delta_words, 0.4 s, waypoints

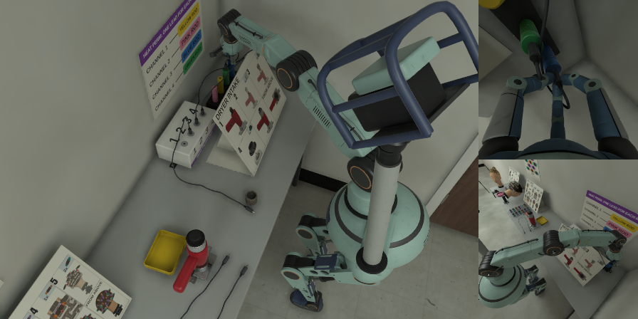R -29 1142 1365, -1 92 40, -13 -40 91, 5, tips 0 -15 144, 9 7 145, -5 2 144. Base. Camera 1276, 0 81 59, 100 0 0

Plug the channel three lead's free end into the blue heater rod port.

R down 16 away 3 tipaway 0 open 6t500517490i475484481m524488482 B500500500
